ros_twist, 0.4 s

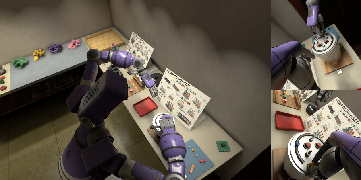R 449 -108 185, 0 0 -100, 64 77 0, 0, tips 15 35 124, 17 56 126, 7 45 63, -10 43 56. L 486 149 264, 0 0 -100, -17 98 0, 96, tips 15 12 123, 21 -106 124, 4 -106 125, -13 -107 122. Base. Camera 111 -538 1151, 25 63 -74, 87 -48 -11

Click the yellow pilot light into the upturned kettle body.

right_twist: {linear: {x: 0.000, y: 0.000, z: 0.000}, angular: {x: 0.00, y: 0.00, z: 0.00}}
right_gripper: {position: 0.010}
right_thumb: {thumb_x: -0.004, thumb_y: -0.043, thumb_z: 0.009}
right_index: {index_x: -0.006, index_y: 0.045, index_z: 0.009}
right_middle: {middle_x: 0.000, middle_y: -0.002, middle_z: 0.009}
right_ring: {ring_x: 0.000, ring_y: -0.005, ring_z: 0.010}
left_twist: {linear: {x: 0.000, y: 0.000, z: 0.000}, angular: {x: 0.00, y: 0.00, z: 0.00}}
left_gripper: {position: 0.096}
left_thumb: {thumb_x: 0.000, thumb_y: 0.000, thumb_z: 0.000}
left_index: {index_x: 0.000, index_y: 0.000, index_z: 0.000}
left_middle: {middle_x: 0.000, middle_y: 0.000, middle_z: 0.000}
left_ring: {ring_x: 0.000, ring_y: 0.000, ring_z: 0.000}
cmd_vel: {linear: {x: 0.000, y: 0.000}, angular: {z: 0.000}}
